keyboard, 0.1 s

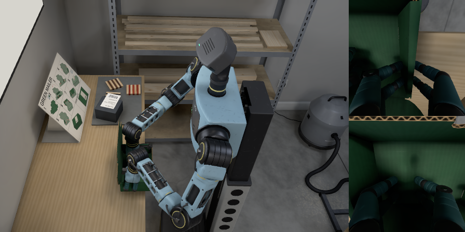R -118 1306 987, 0 100 0, 8 0 -100, 31, tips 19 -26 131, 19 22 131, -19 27 131, -19 -25 131. L -122 1282 838, -20 98 4, 7 6 -100, 13, tips 19 16 128, 19 -13 126, -19 -11 126, -19 15 129. Base. Camera 1324, 4 70 71, 100 -6 0

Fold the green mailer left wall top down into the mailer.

L> x13
